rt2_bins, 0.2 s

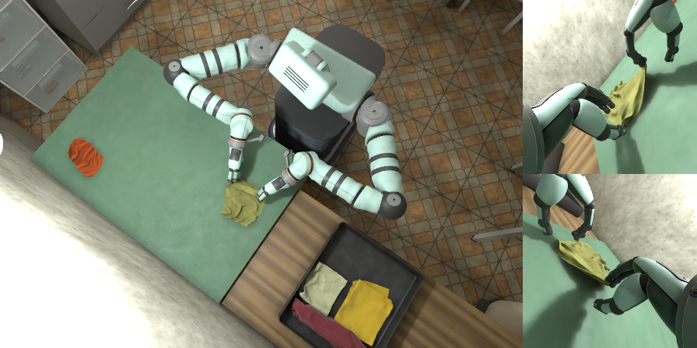R 571 -66 36, 34 12 -93, 88 31 36, 34, tips 13 16 104, 17 63 105, 3 62 105. L 570 65 36, 33 -12 -93, -88 32 -36, 34, tips 13 -16 104, 18 -63 105, 3 -63 105. Base. Camera 761 195 1245, -20 -15 -97, -57 82 -1

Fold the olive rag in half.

0 129 122 141 124 136 130 148 128 128 128 128 128 128 128 128 128 129 134 141 133 137 127 145 128 128 128 128 128 128 128 128 128 128 128 128
